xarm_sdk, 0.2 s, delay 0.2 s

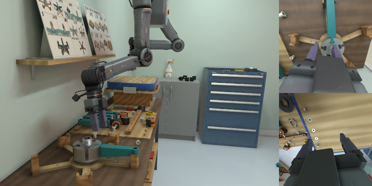R 170 -329 312, 0 0 -100, 0 -100 0, 94. L 147 591 148, -18 6 -98, 28 96 1, 47. Base. Camera -146 1479 474, 14 -97 -19, -99 -15 3
right.set_servo_cartesian([170.2, -329.4, 311.6, -180.0, 0.1, 0.0])
right.set_gripper_position(850)
left.set_servo_cartesian([147.2, 591.4, 147.6, 179.4, -11.1, 164.0])
left.set_gripper_position(427)
base.move(0.0, 0.0, 0.0)

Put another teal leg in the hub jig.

right.set_servo_cartesian([170.1, -329.7, 311.8, -180.0, 0.0, 0.0])
left.set_servo_cartesian([206.9, 500.9, 168.9, 179.6, -8.4, 123.7])
